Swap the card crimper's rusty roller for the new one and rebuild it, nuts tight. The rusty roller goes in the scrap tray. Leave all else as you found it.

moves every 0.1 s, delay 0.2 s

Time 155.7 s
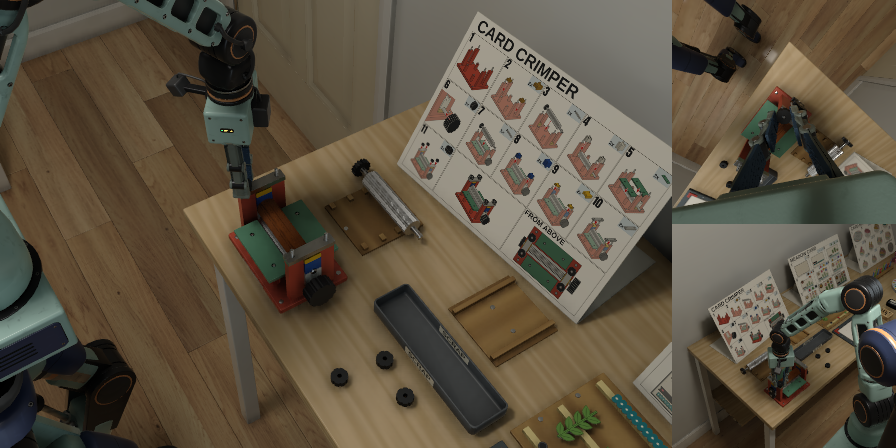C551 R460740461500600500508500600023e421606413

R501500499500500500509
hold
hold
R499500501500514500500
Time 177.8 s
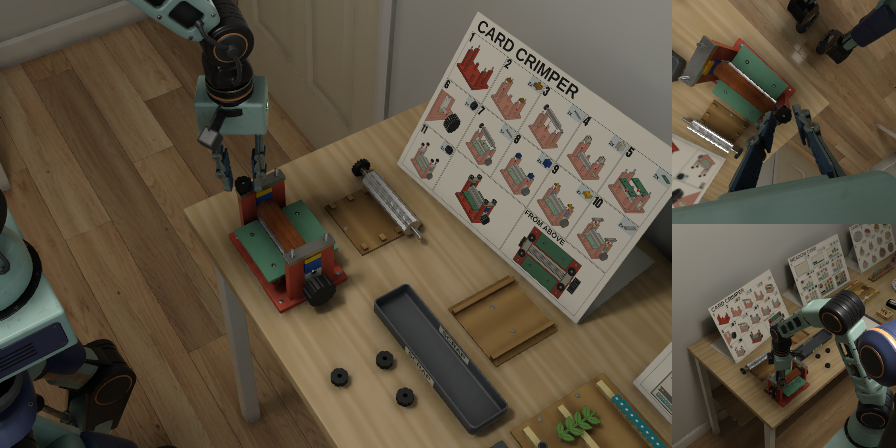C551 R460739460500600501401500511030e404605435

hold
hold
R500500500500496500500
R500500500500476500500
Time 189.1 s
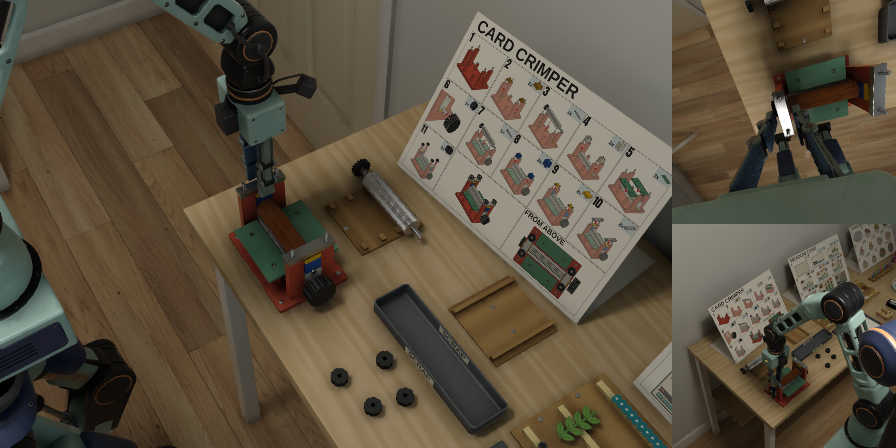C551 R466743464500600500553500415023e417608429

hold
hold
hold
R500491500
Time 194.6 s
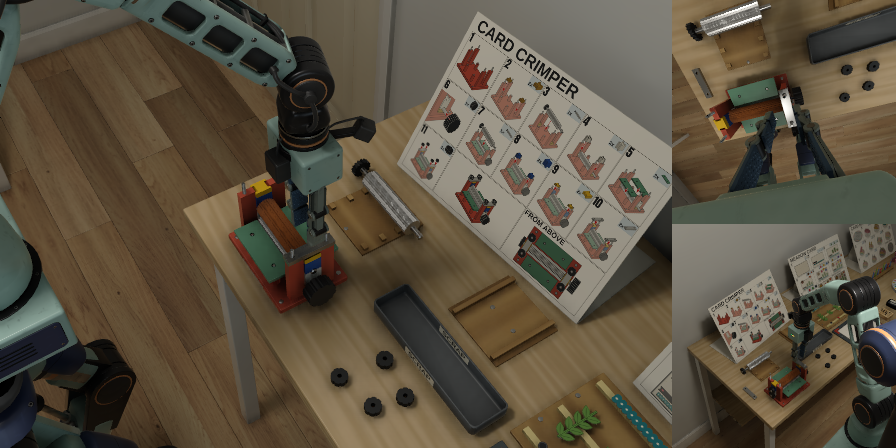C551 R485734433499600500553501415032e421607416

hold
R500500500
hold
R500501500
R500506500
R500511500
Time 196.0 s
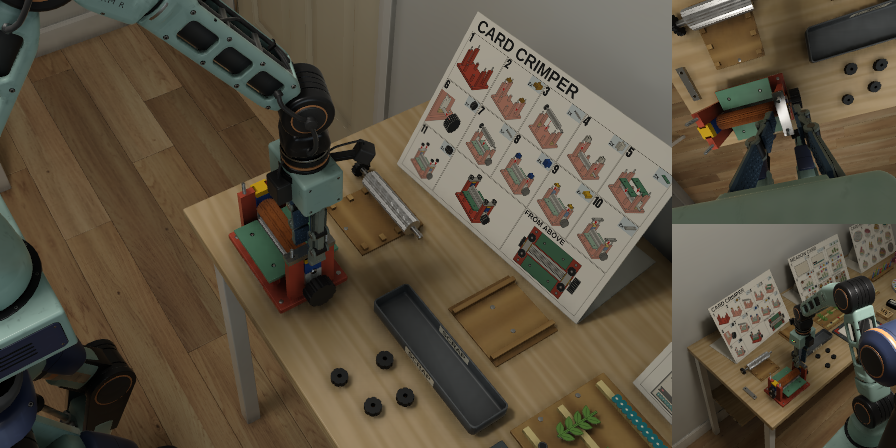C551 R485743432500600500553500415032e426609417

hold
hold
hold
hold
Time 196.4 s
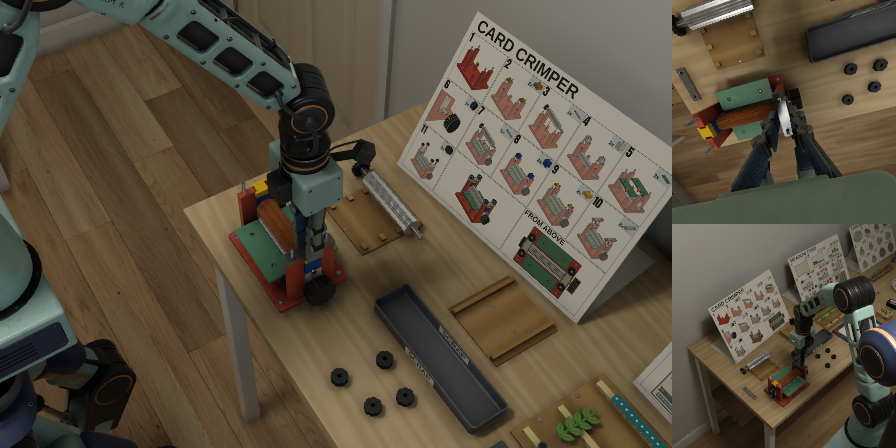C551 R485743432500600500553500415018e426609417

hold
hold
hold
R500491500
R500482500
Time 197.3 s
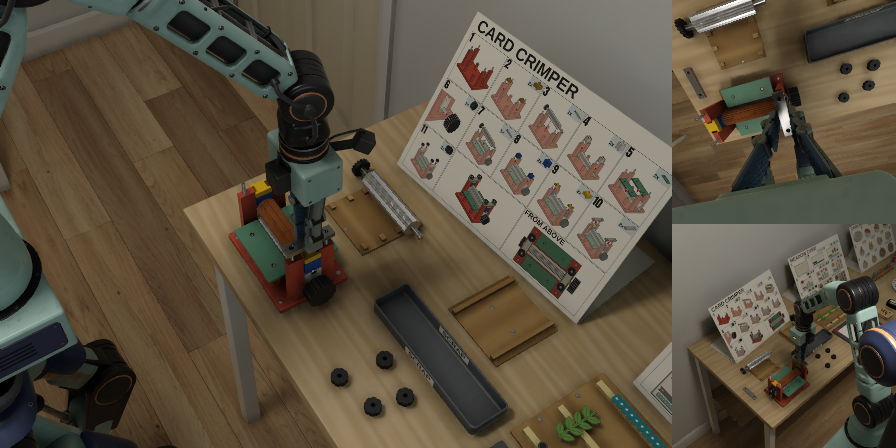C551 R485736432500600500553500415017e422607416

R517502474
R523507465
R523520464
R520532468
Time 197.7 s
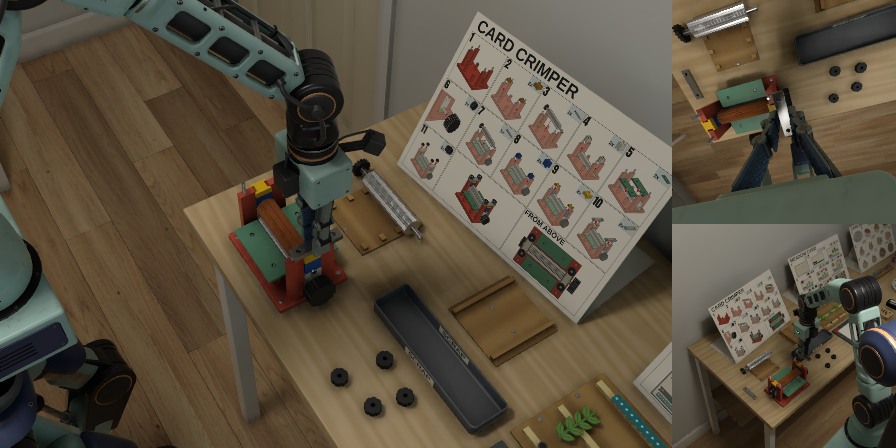C551 R489734426499600500553500415017e423607413

R513538479499500499500
R507540489
R503540497
R501539499
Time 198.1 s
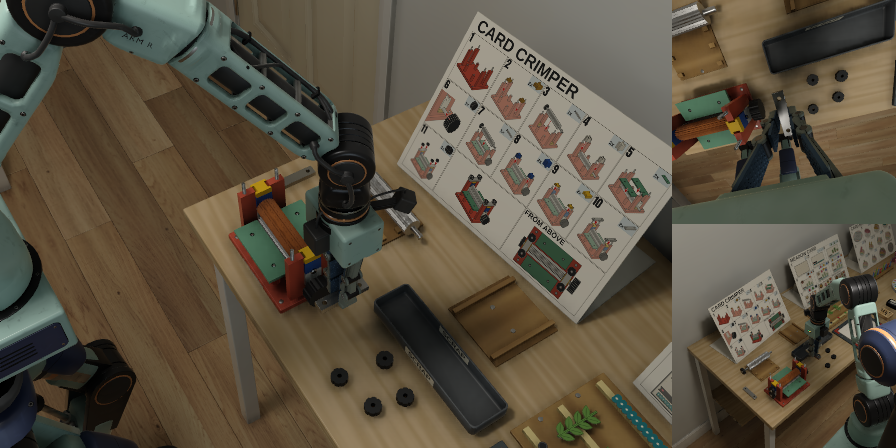C551 R498746412499600500553501415017e435615410

R500534500
R499529501
R500520501
R500511500
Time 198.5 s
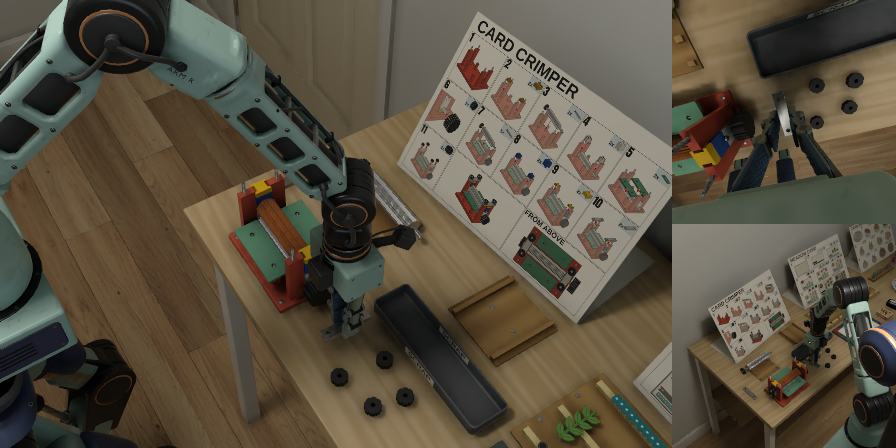C551 R498763411499600500553500415017e445623410

R500504500
hold
R500500500
hold
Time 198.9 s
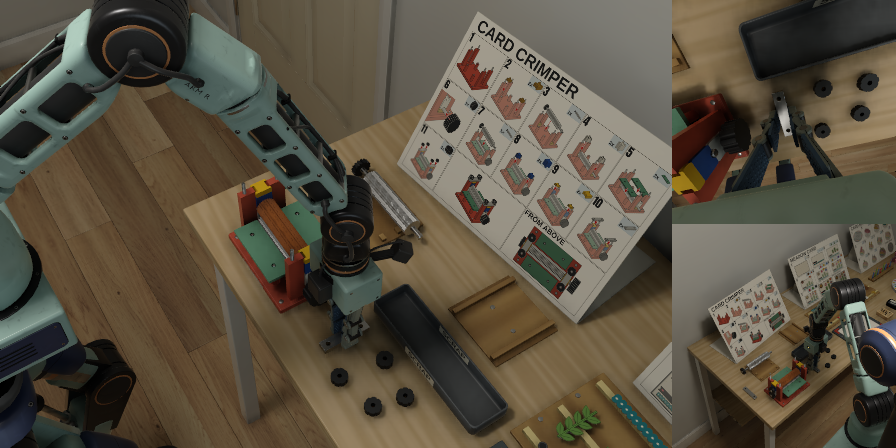C551 R498769412500600500553500415017e448627410

hold
R500502500
R500504500
R500500500
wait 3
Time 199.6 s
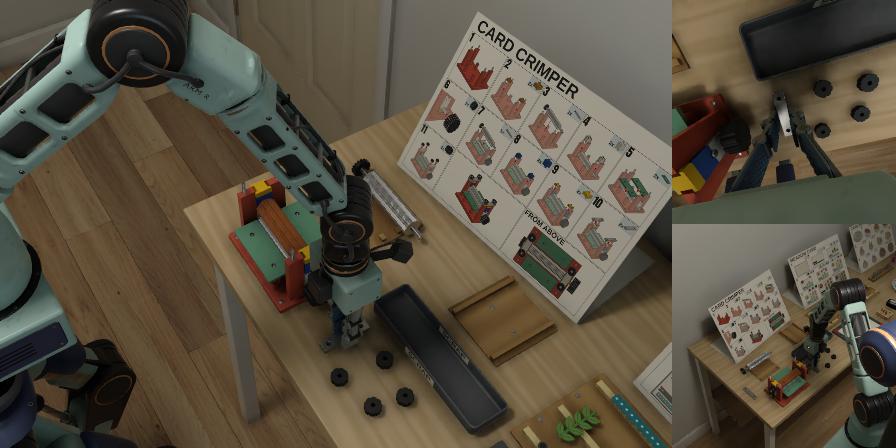C551 R498769412500600500553500415017e448627410

hold
hold
R500500500500500500515
hold
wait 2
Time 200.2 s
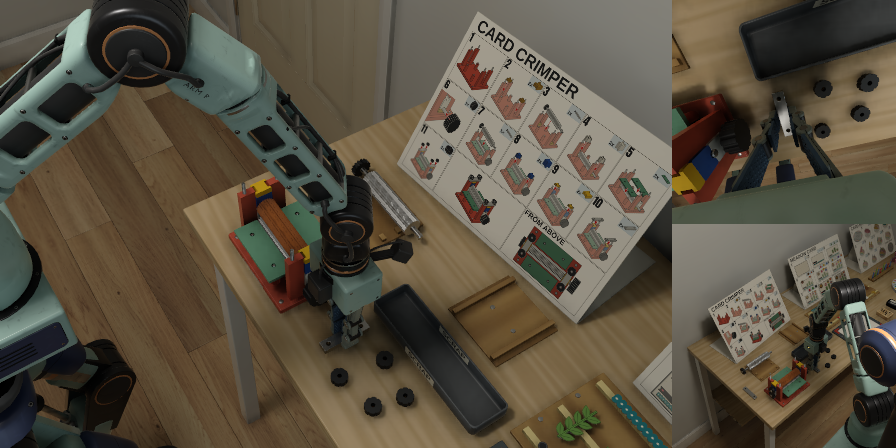C551 R498769412500600500553500415019e448627410

hold
hold
R500492500
R500482500
R499471500
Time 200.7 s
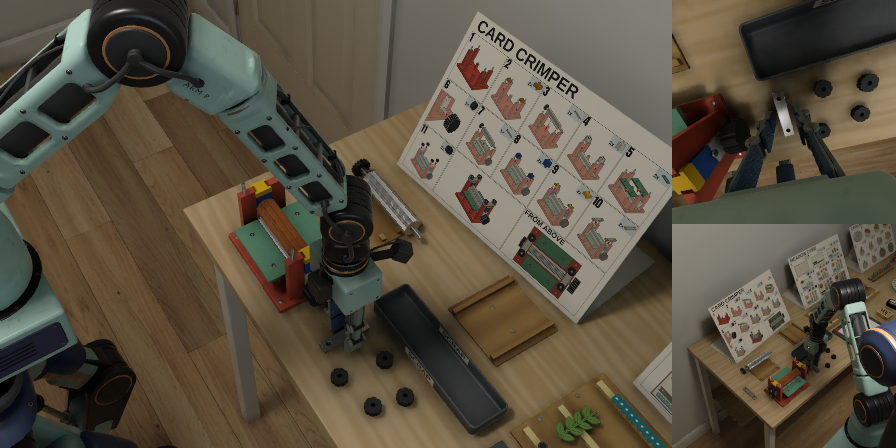C551 R498769412500600500553500415032e448627410

R499463500500500500505
R499460501
R499459502
R494459509
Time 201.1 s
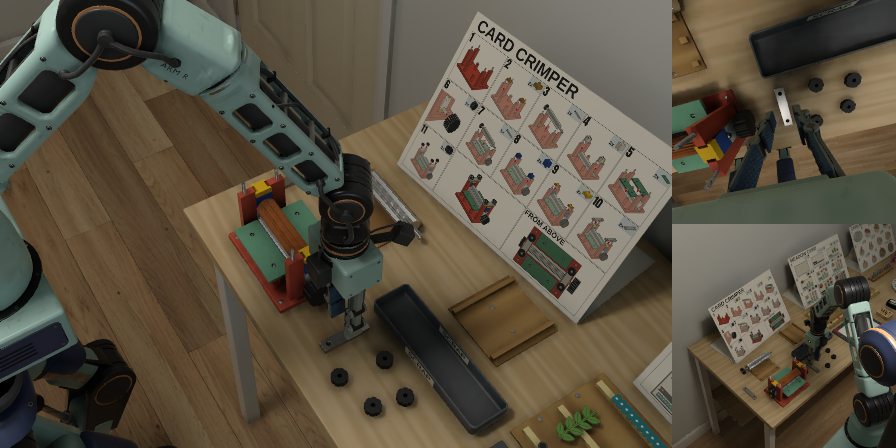C551 R498757412500600500553500415032e441620410

R488462518
R481470530
R477481537
R478491535
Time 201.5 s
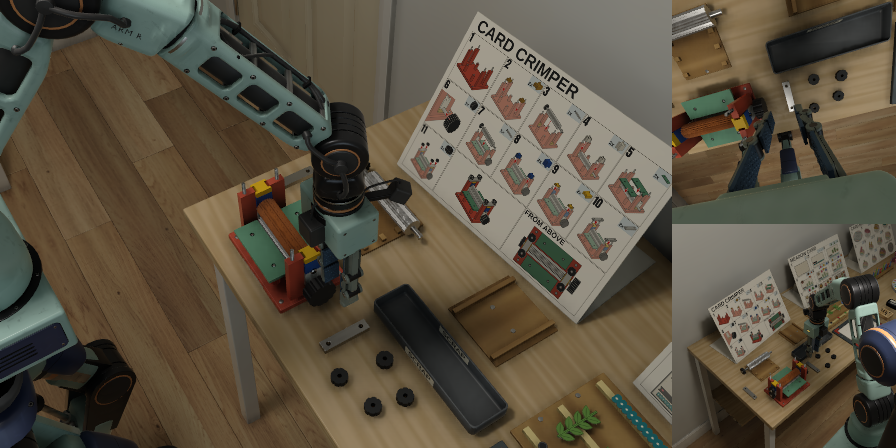C551 R496739416500600500553500415037e429611411

R482497529
R490500517
R495501508
hold
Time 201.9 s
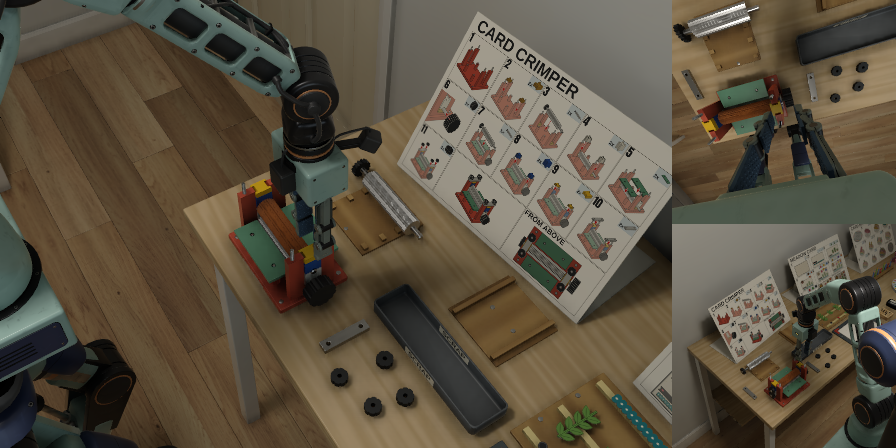C551 R487734430500600499553499415037e421607415

hold
hold
R500505500
R500511500
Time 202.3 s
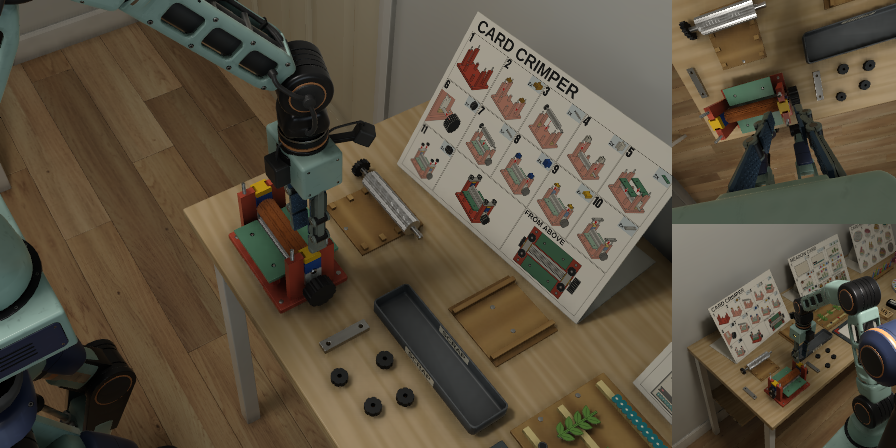C551 R485734432500600499553500415037e421606416

R500518500
R500522500
R500521500
R500518500
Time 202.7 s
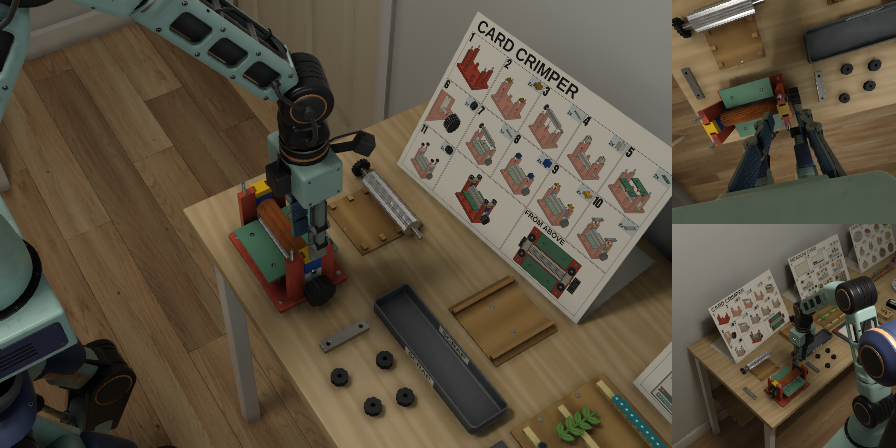C551 R485740432500600499553500415037e423608416

R500512500
R500507500
R500503500
hold
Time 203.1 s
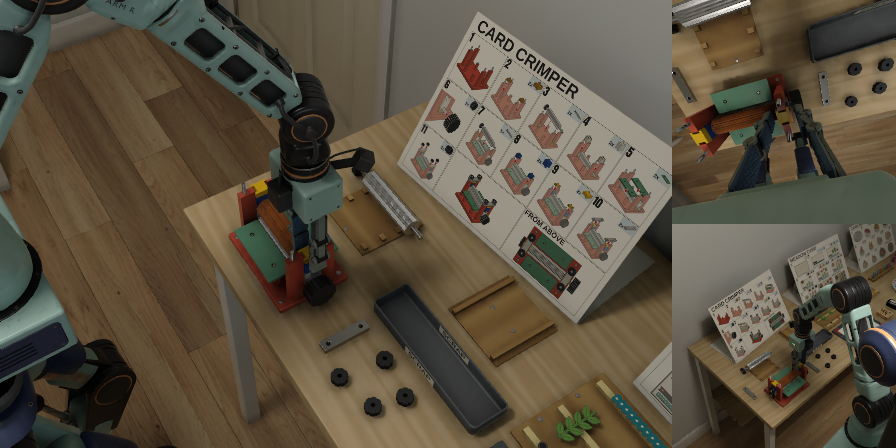C551 R485747432500600500553500415037e428611418

hold
R500500499500500500463
hold
R500500500
hold
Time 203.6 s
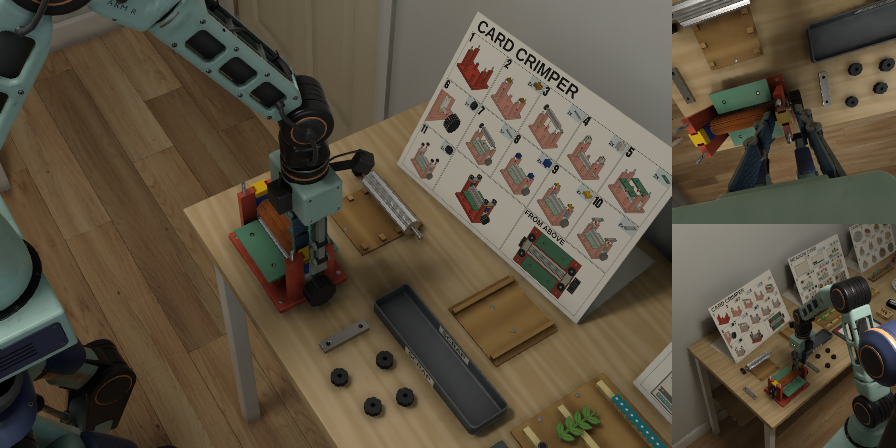C551 R485747432500600500553500415034e429611418

R500500500
hold
hold
hold
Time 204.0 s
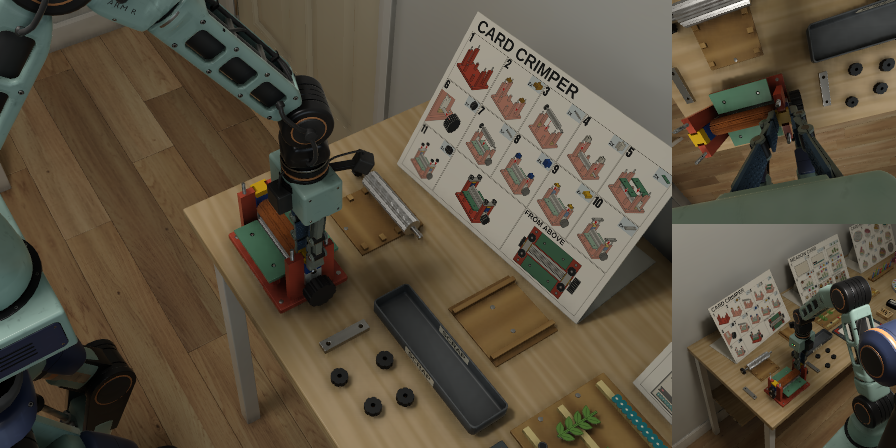C551 R485747432500600500553500415020e429611418

hold
hold
hold
R500491500
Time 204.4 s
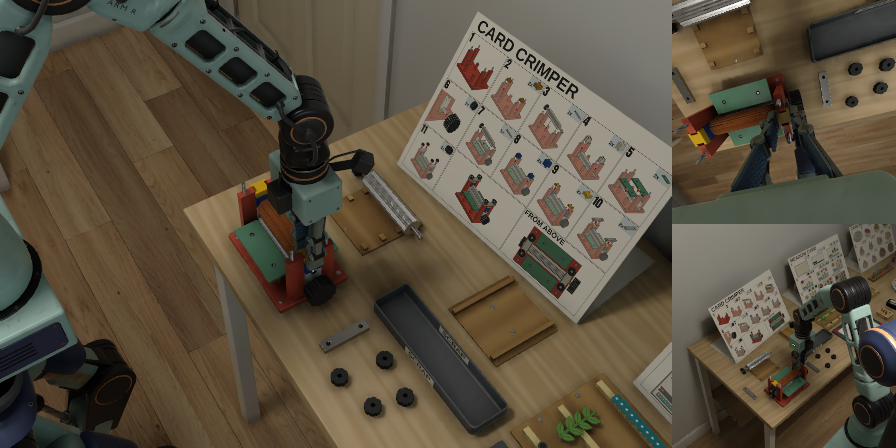C551 R485747432500600500553500415020e429611418

R500481500
R500470500
R499465500
R499468500
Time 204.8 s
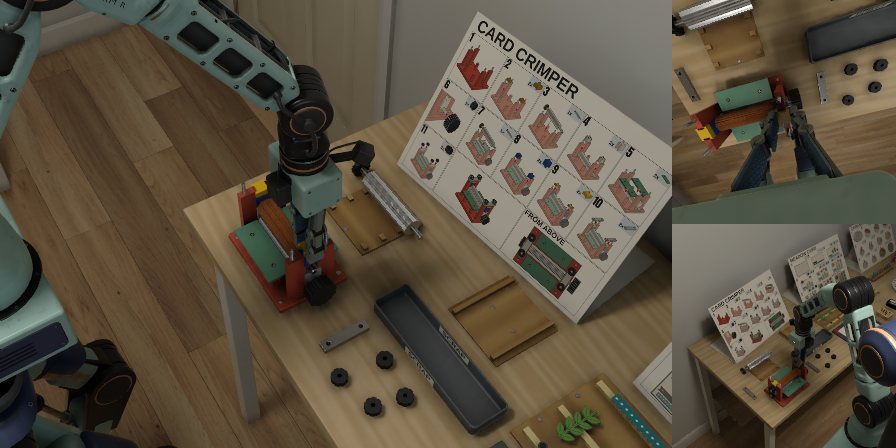C551 R485742432500600500553500415020e426610417

R501477500
R508488502
R515496505
R527500510
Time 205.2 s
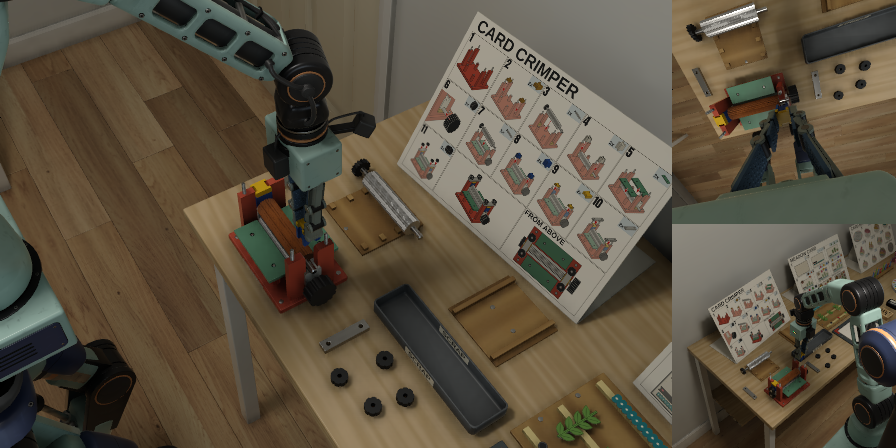C551 R486729432500600500553500415020e418605415

R539501514
R547505516
R548512516
R540524513
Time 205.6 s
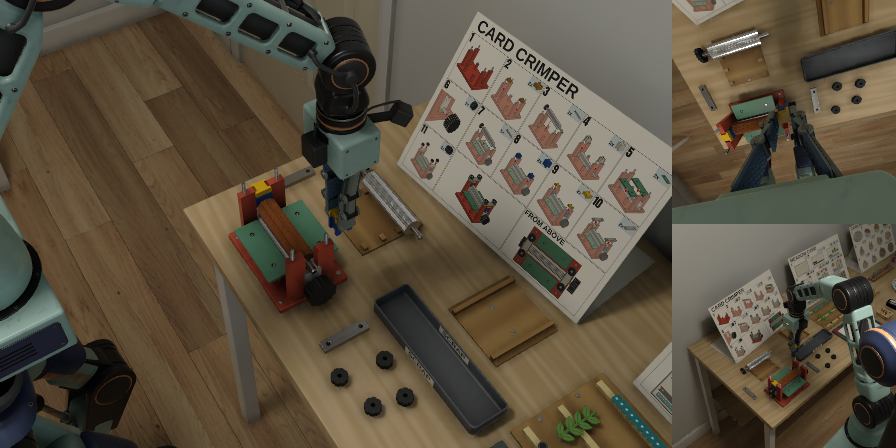C551 R500729437499600499553500415020e426610418

R529534509
R516539505
R506540502
R501541500
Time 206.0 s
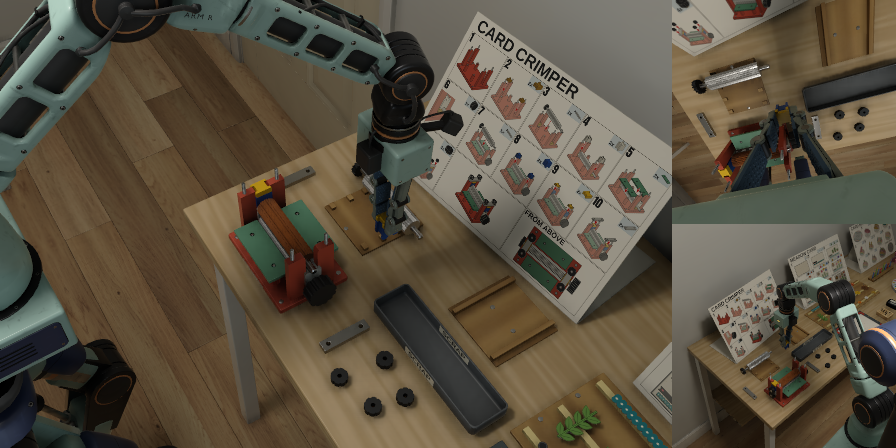C551 R515741442499600499553500415020e442623423

R500539500
R500533500
R500526500
R500517499
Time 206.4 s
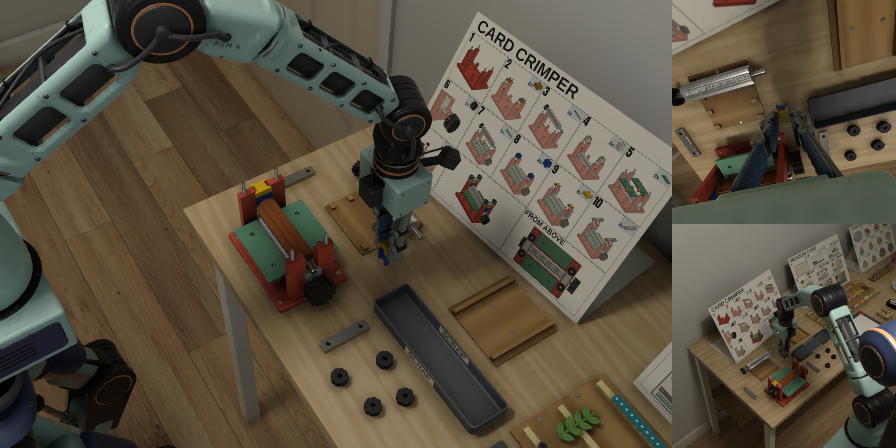C551 R516759442499600499553500415020e449632425

R500510499
R499504500
hold
hold
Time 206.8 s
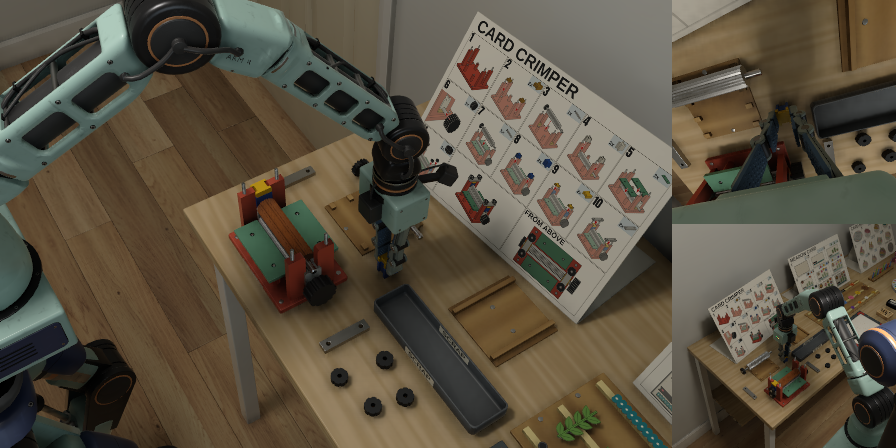C551 R516765442500600500553500415020e453636426

R500501500500500500514
hold
hold
R500500500
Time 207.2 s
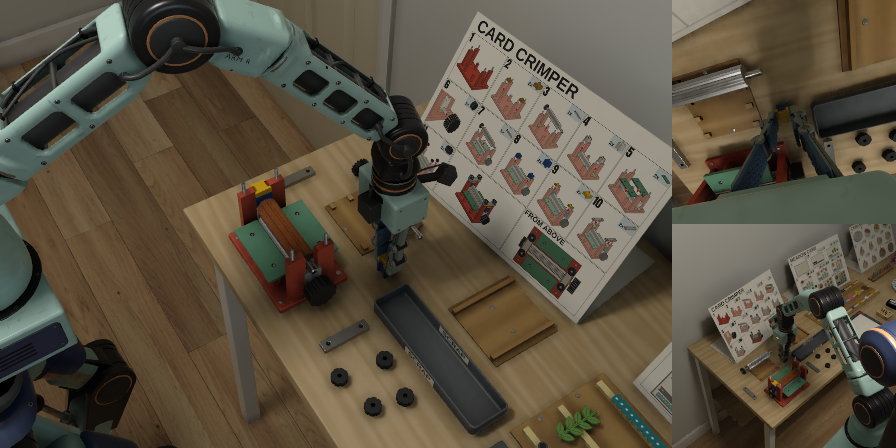C551 R516765442500600499553499415024e452636426

hold
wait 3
R500491500
R500481500500500500503
R500470500
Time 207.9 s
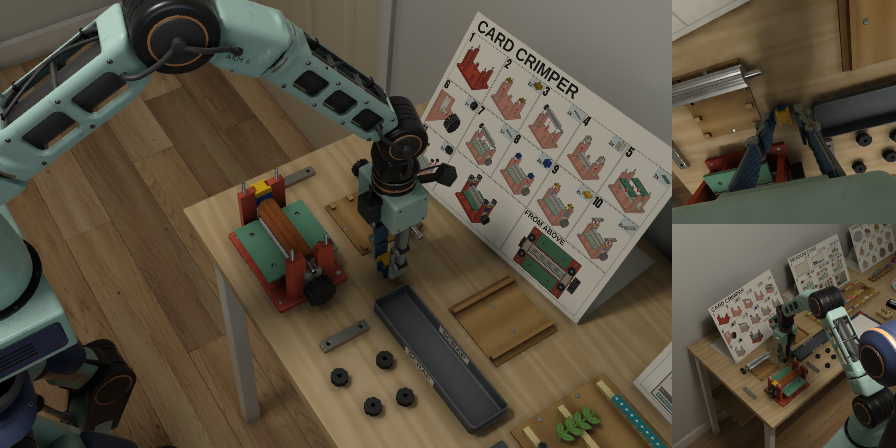C551 R516765442500600499553499415035e453636426

R498463500
R492458503
R484459507
R472463513500500501500
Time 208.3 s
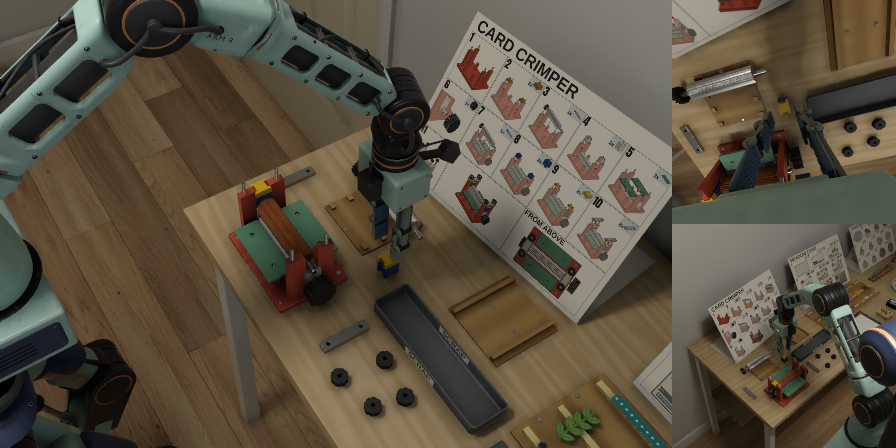C551 R515751442501600500553499415038e448629424

R460467518
R451479521
R448492522
R448499523
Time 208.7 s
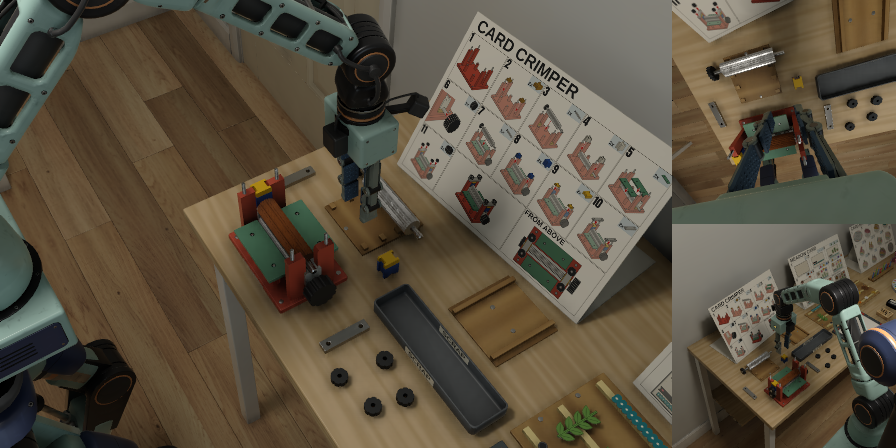C551 R501735449501600500553500415038e434617424

R447500523
R450500521
R456500519
R468500515
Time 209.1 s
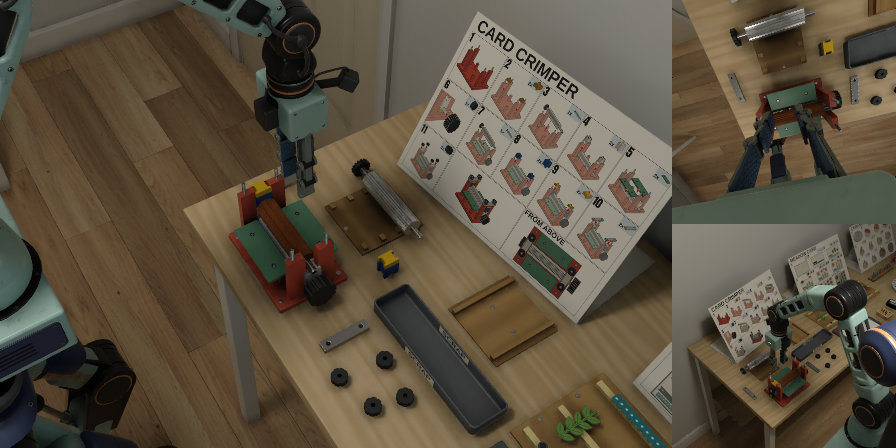C551 R478734459501600499553499415038e420608426

R480500509
R491501504
R498500501
hold
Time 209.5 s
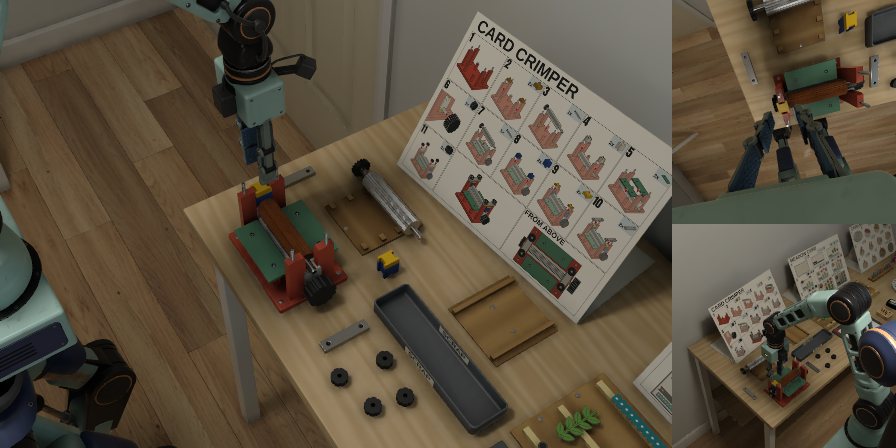C551 R466734464501600499553499415038e412605426

hold
R500505500
R500511500
R501518499
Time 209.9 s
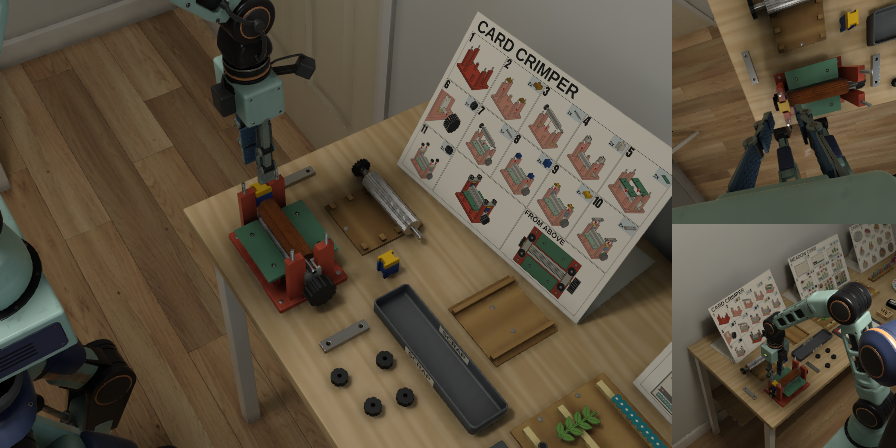C551 R466734464500600499553499415038e412605426

R501523499
R500522500501500500500
R500517500
R500512499
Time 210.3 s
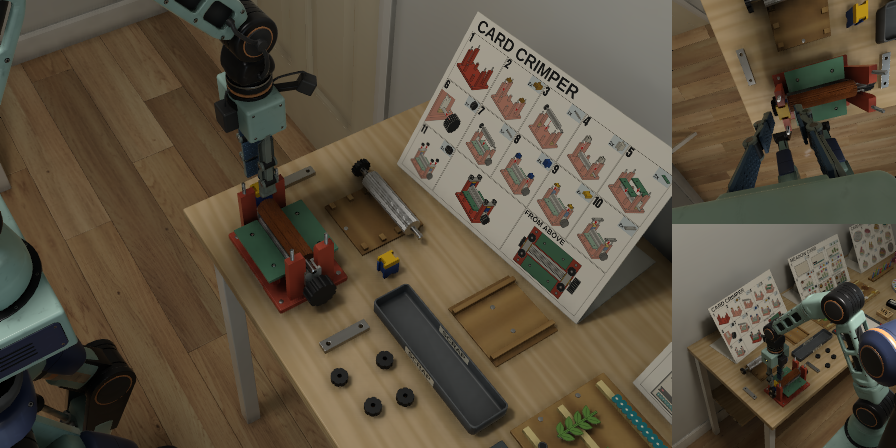C551 R466743464500600499553500415038e417608429

R500508499
R500503500
hold
R500500500500500500462
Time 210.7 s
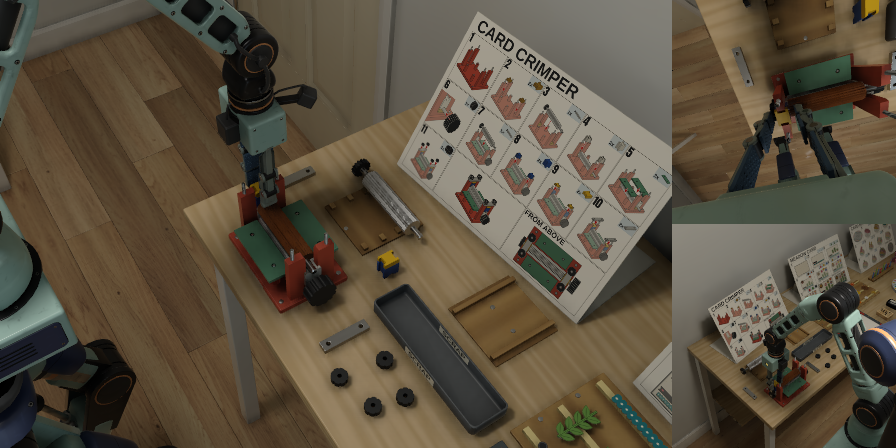C551 R466748464500600500553500415037e420610431

hold
hold
hold
hold
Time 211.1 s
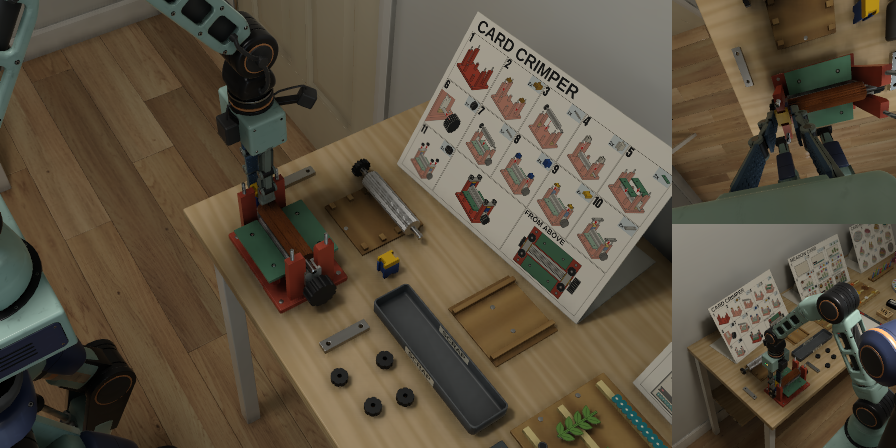C551 R466748464500600500553500415020e420610431

hold
hold
hold
R500491500
R500481500
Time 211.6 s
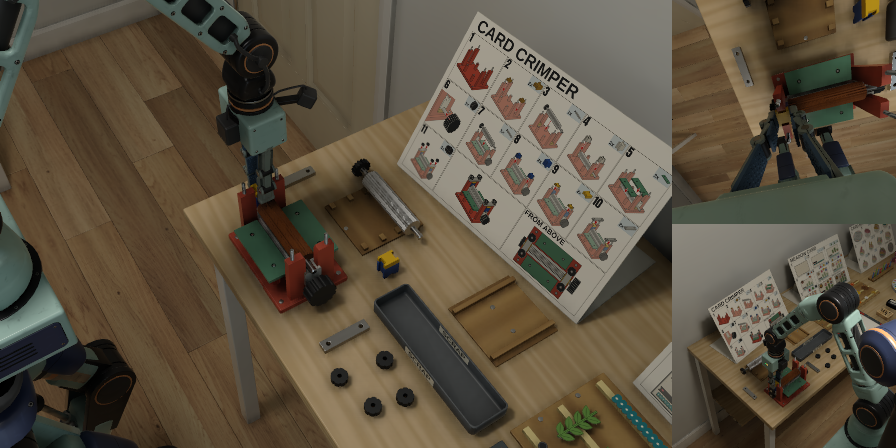C551 R466748464500600500553500415020e420610431

R500470500
R500465500
R500468500
R501476501
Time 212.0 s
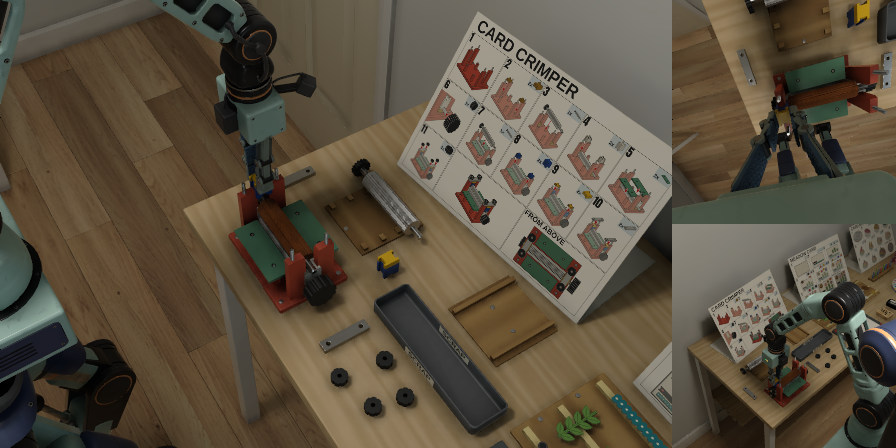C551 R466740464500600501553500415020e415607428

R505488505
R511496511
R521500520
R530501529
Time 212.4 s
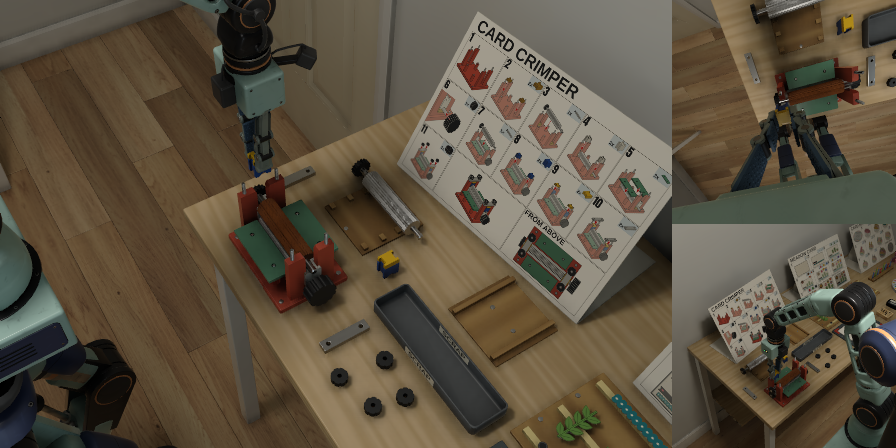C551 R467729465500600500553500415020e411604424

R536505536
R538512538
R537523536
R533534532
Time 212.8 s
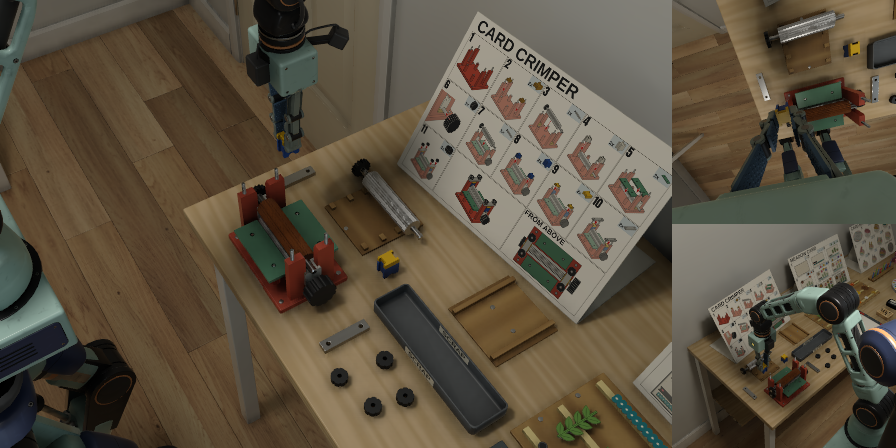C551 R479730476499600499553500415020e421611433

R522540522
R513542513
R506541506
R502539502
